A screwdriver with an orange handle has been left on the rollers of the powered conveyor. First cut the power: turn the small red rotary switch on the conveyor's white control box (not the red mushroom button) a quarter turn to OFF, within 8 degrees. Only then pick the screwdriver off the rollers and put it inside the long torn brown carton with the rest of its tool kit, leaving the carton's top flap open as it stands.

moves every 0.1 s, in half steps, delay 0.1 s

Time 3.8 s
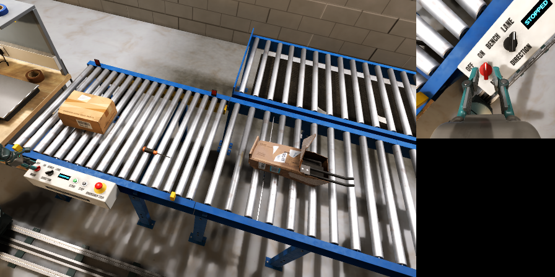C554 R264836429533593517548499412028e221783412

R502530499
hold
R500508500
hold
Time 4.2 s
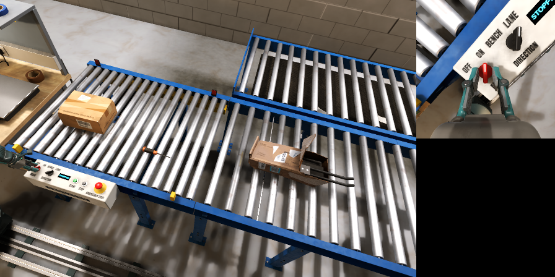C554 R264840429533593517548499412028e221786412

hold
hold
R500500500500500500472
hold
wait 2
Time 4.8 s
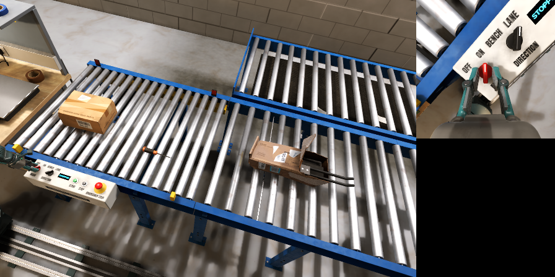C554 R264840429533593517548499412020e221786412

hold
hold
hold
R500500500500492500500
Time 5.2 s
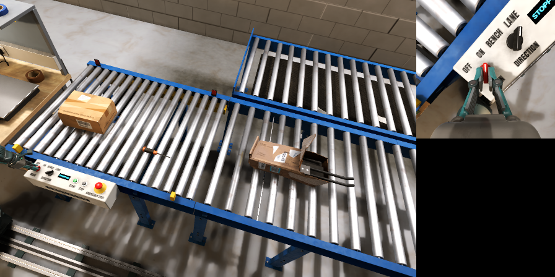C554 R264840429533593518548500412010e221786412

R500500500500480500500
R502498499501460502500
R502498499501442502500
R502498499501430502500
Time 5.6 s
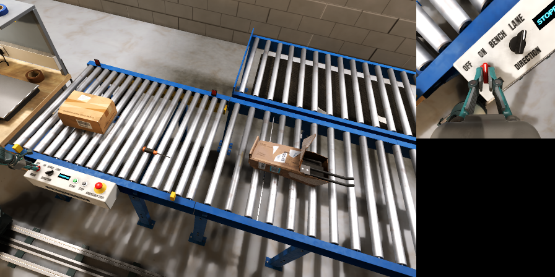C554 R264840429528593524564500423010e224786409

R502498499500422500500
R502498499500418500500
R502498499500418500500
R502498499500418500500
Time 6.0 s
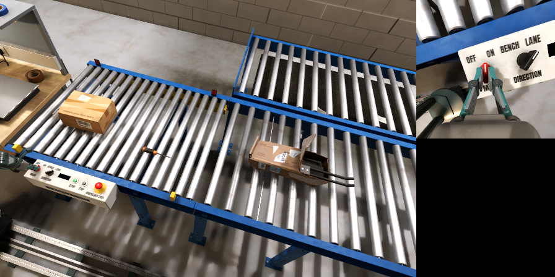C554 R264840429516593533589501454010e229786405

R502498499500418500500
R502498499500416500500
R502498499500418500500
R501498502502420499500
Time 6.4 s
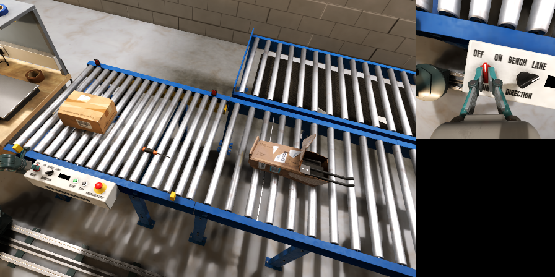C554 R265840429499593537600501501010e239786403

R501498502502426499500
R500498500502440499500
R500498500502456499500
hold
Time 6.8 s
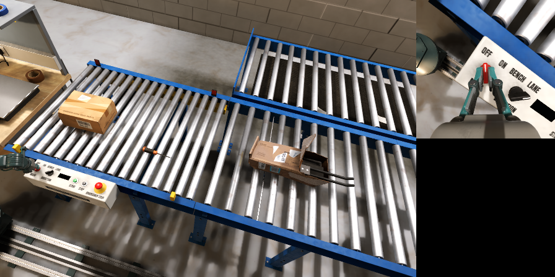C554 R265840429484593533590500543010e249786405

R500498500500488500500
hold
hold
hold
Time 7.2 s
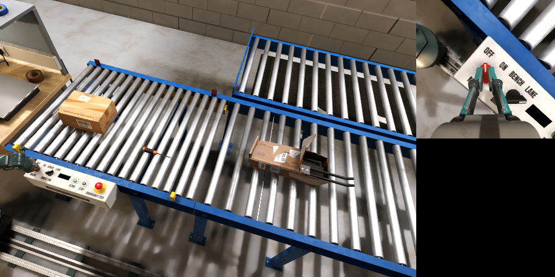C554 R265840429482593532588500547010e251786406

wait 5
R498496501500500500518
hold
hold
hold
hold
R502502499
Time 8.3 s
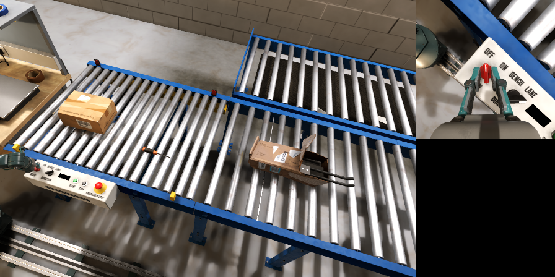C554 R265840429482593532588500548027e250786406

R501498497
R503490497
R506474493
R512458491499500496500
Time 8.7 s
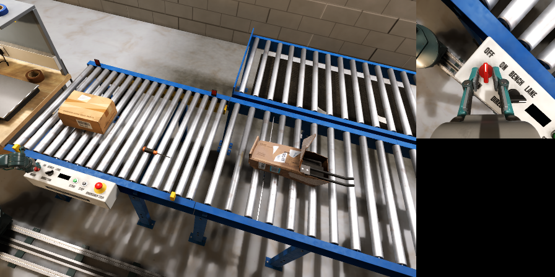C554 R265839428482593532588500547028e251785405

R528446489496498489530
R550440491492494480500
R579440494487492467500
R607446498481488452500
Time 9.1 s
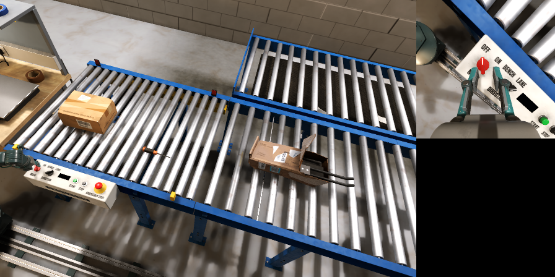C554 R270830427489595529587495549040e253775406

R625452500476486445500
R634458503473484442500
R639464503469482448500
R641472504463480456500
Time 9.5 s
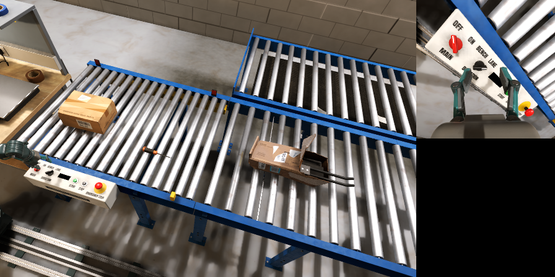C554 R291822427516597516578478558058e259768413

R643480503456480470500
R643490503450480483500
R636496502449482490500
R624500503453484495500
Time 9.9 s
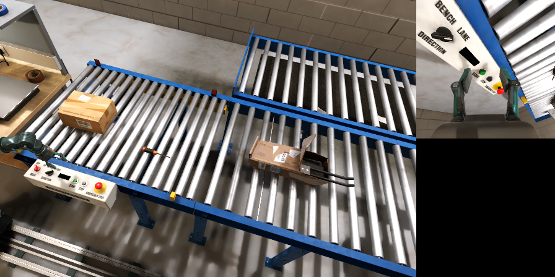C554 R315819427531595495567482572058e276767425

R600500503461488498500
R574500501470492499500
R546500501480494499500
R522500502
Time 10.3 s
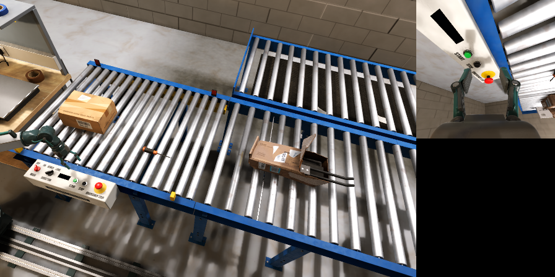C554 R331819427533592477562498578058e289769434

hold
hold
hold
hold
hold
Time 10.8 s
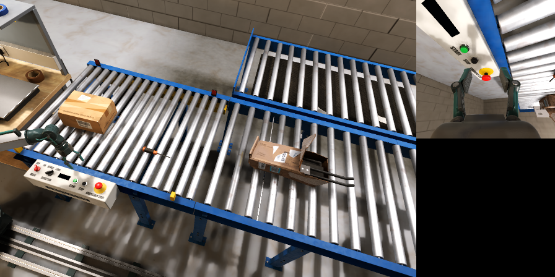C554 R333819427533591474561500579058e290769435

hold
R502502499
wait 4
B502500501
B507500503
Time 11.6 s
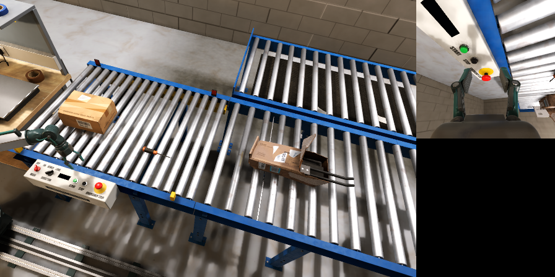C554 R333819427533591474561500579058e290769435

B516500506
B525500509
B533499512
B540499515
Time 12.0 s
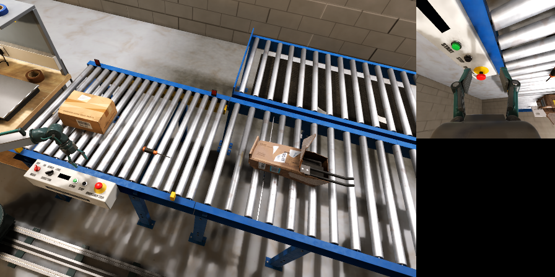C554 R341819431534591475559500581058e298769437

R499500498 B547499518
B553498521
B558497523
B562495524
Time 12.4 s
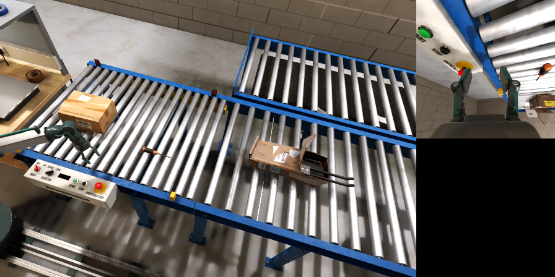C554 R356819438535591477555500584058e311769441

B566494525
B569493526
B570491527
B569489527
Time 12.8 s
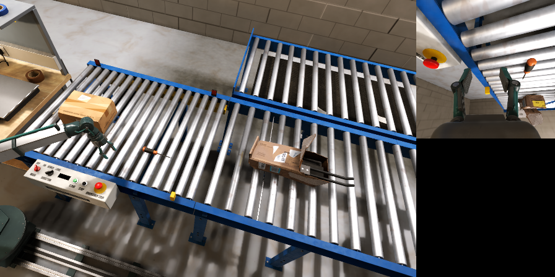C554 R382819449537591480547500588058e338769449

B568488527
B567487526
B564486525
B560486524
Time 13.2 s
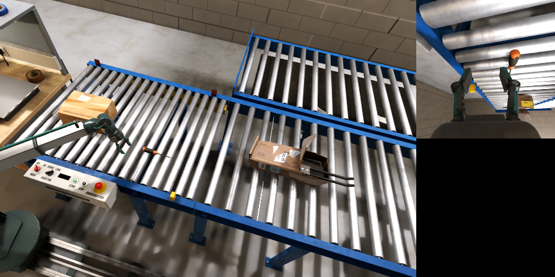C554 R403819459538591483540500592058e360769455

B555486522
B549487520
B543488517
B536489514
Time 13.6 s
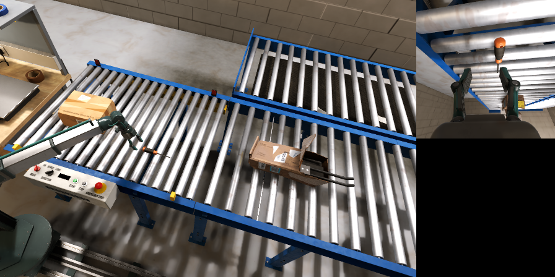C554 R418819466539591486534500594058e375769460

B528490511
B520493509
B513496506
hold
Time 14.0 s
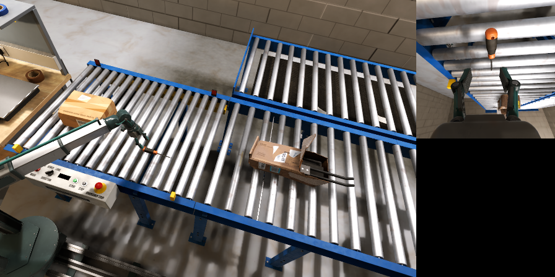C554 R424819469540591487532500595058e381769462

hold
hold
hold
hold
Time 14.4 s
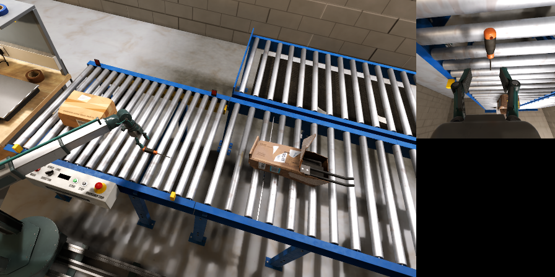C554 R424819469540591487531500595058e381769462

hold
hold
R501510502
R501522504
R503544507500498500500
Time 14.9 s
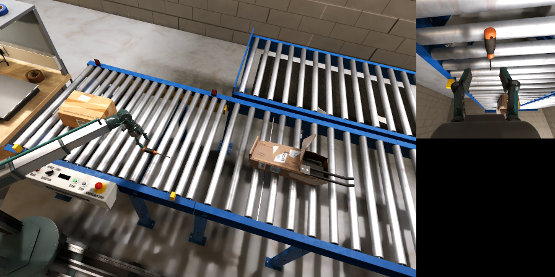C554 R424820469540591487532500595058e382770462

R506564510500496500500
R507580512
R510588513500496500500
R511584511500496500500
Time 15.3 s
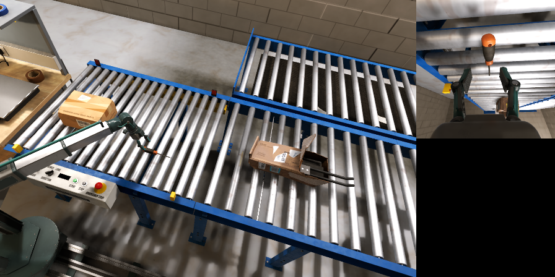C554 R425830471540591487530500595058e383781463

R514574507
R514560503
R514544499
R512532497
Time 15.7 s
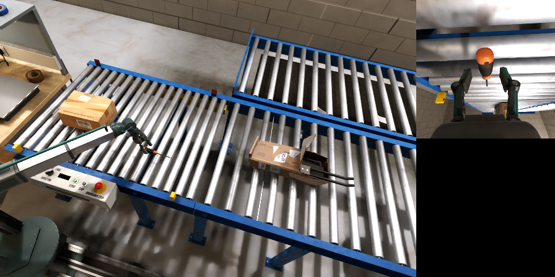C554 R427841472540591488528500596058e384789464

R507520497
hold
R502504499
hold
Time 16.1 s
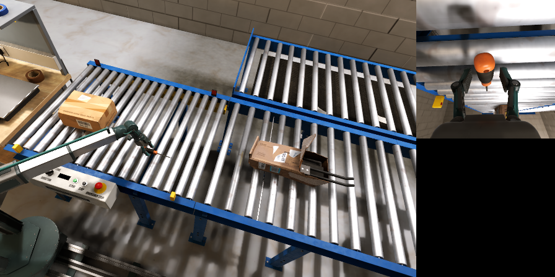C554 R429846472540591488528500596058e386793464

hold
R500500500500500500460
R500500500500500500460
R500500500500500500460
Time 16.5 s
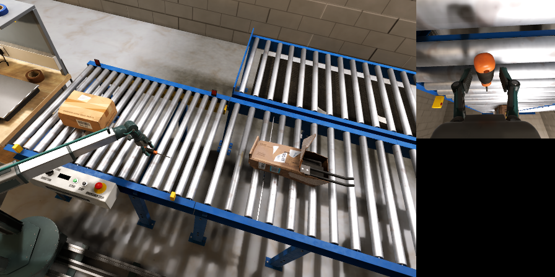C554 R429846471540591488528500596049e386793464

R500500500500500500460
R500500500500500500464
hold
R500494500
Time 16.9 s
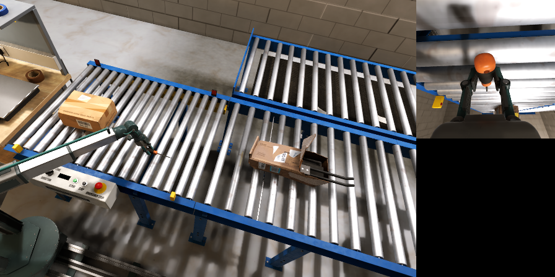C554 R429846471540591488528500596032e386793464

R500486500
R500470500
R499452496502504499500
R499436486506512500500
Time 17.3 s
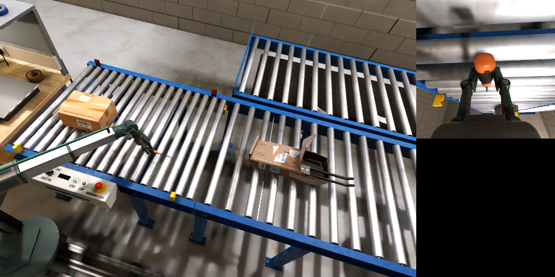C554 R429843471540591488528500596032e386791464

R496424474513524499500
R494422457520538501500
R492424441529554502500
R492430426535564501500
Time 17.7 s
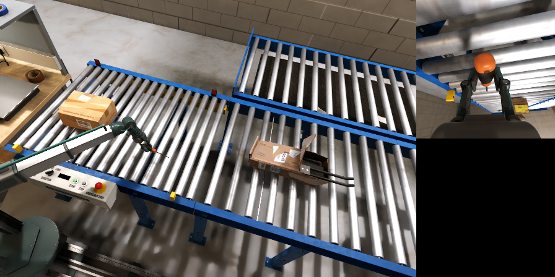C554 R428829465538592490547491588032e386778457

R492432419538572502500
R489434418539574502500
R490434416539576502500
R490436416539576502500
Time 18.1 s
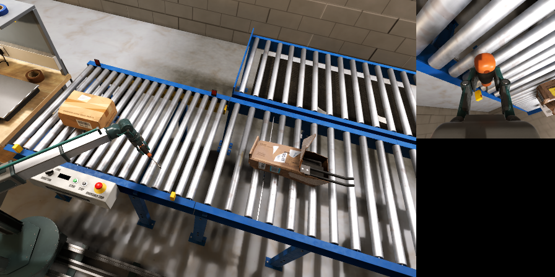C554 R426818452534594496578474557032e386767441

R490436416539576502500
R490436416539576502500
R490436416539576502500
R490436416539576502500
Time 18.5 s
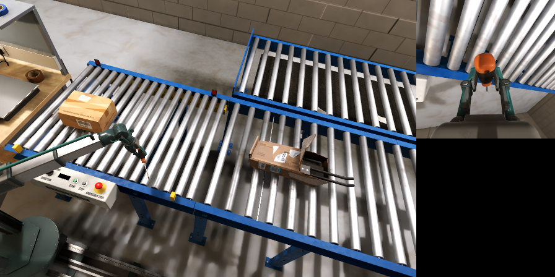C554 R425807437533594503594467511032e384757425

R491436418539576502500
R491440422537570500500
R491446428535564501500
R492456443528552500500
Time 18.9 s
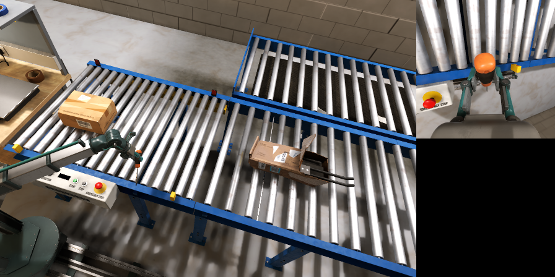C554 R423797424535593510589470465032e380749409

R496468458520538501500
R499480475511522500500
R499490487504512500500
hold
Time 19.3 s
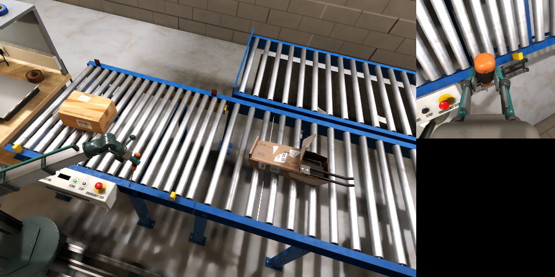C554 R423793419537592512581475447032e379746403

hold
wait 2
B501500500
B504499500
B508497501
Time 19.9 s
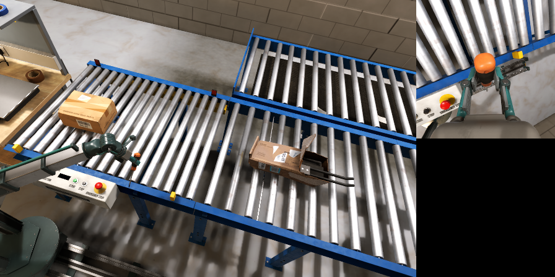C554 R423793419537592512581475447032e379746403

B512496501
B515495501
B518493502
B521492502
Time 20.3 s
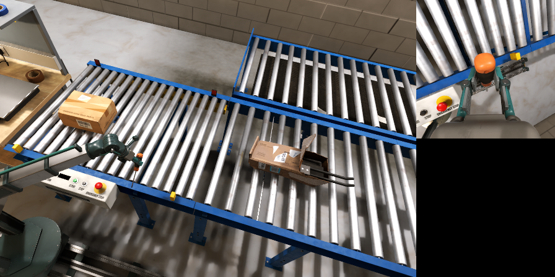C554 R428793418537592512581475447032e385746402

B524492502
B527491502
B530489503
B533488503
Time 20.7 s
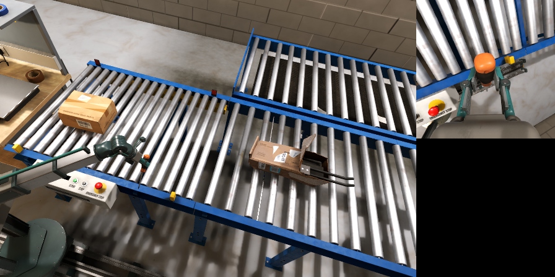C554 R437793416537592512581475447032e393746401

B536487503
B538485503
B541484504
B544484504
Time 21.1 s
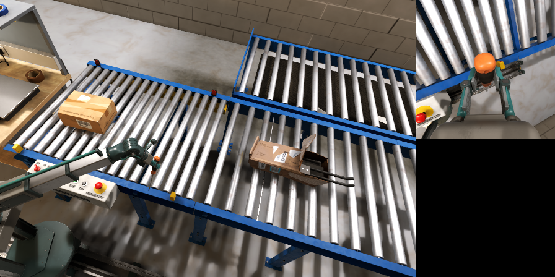C554 R454793413537592513582475448032e413746396

B547483504
B549481504
B551480505
B553480505
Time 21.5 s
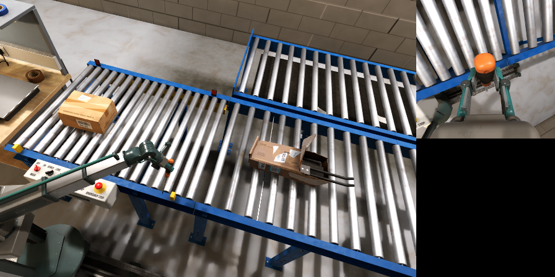C554 R474793409537592513582475449032e434746392

B555478505
B557477505
B560477506
B561475506
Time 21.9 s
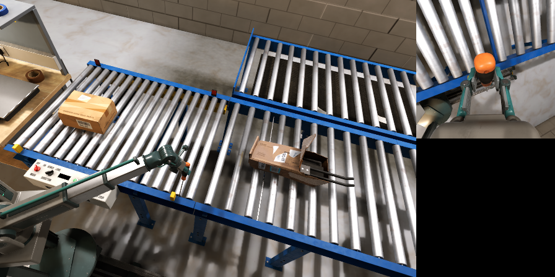C554 R495793406536592514583475450032e452746389

B562474506
B564474505
B565473506
B566472506
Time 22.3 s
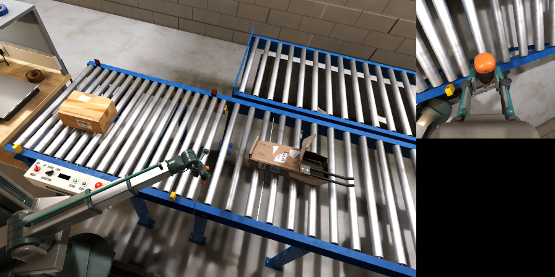C554 R522793402536592514584475452032e479746384

B567471506
B568470506
B569469506
B569469506
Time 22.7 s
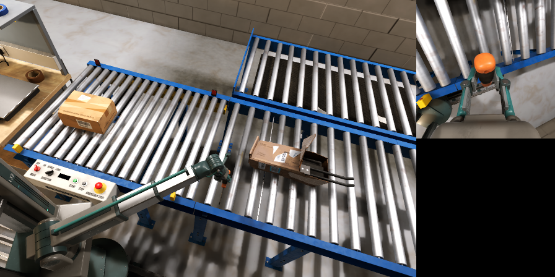C554 R555793396536592515585475454032e516746376

B569469507
B569468507
B570468506
B570467506
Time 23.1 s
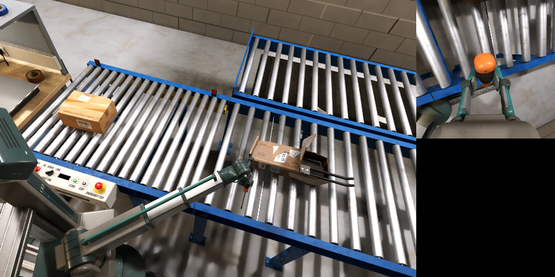C554 R584793390535592516586475455032e546746370

B569466507
B568467507
B568467506
B568467506
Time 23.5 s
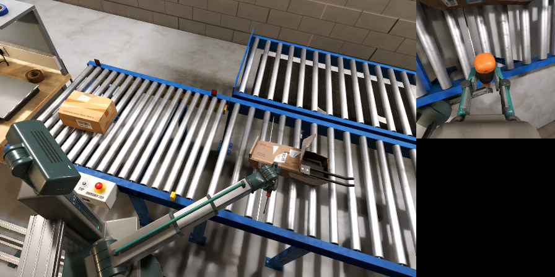C554 R611793386535592517587475457032e569746365

B567467506
B565466506
B564466506
B564467506
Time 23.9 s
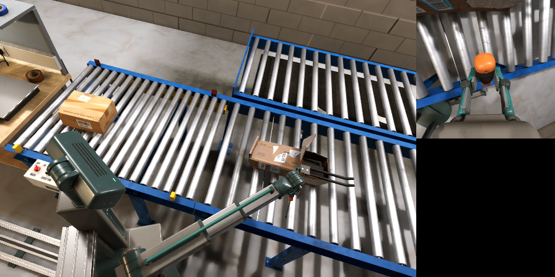C554 R641793380535592517587475458032e599746359

B562468506
B560468506
B559468506
B557469505
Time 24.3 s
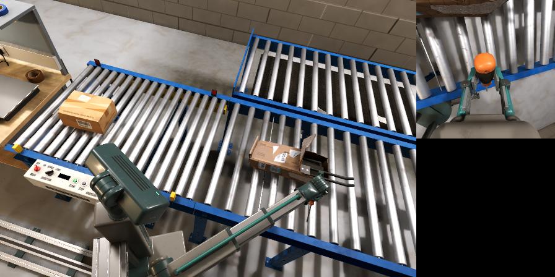C554 R671793375535592518588475460032e634746352

B555470505
B553471505
B552471505
B549472505
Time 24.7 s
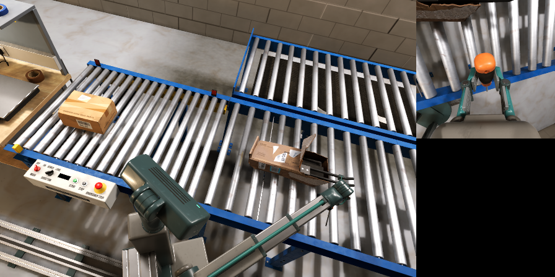C554 R696793370534592518589475462032e658746347

B547473505
B544475504
B542476504
B540477504
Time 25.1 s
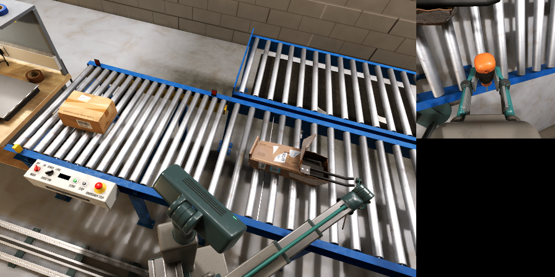C554 R717793366534592519589475463032e678746343

B537478504
B534479503
B532481503
B530483503
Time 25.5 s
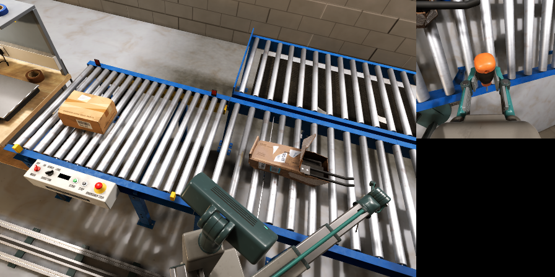C554 R733793363534592519590475464032e695746339

B527484503
B523486502
B520488502
B518489502
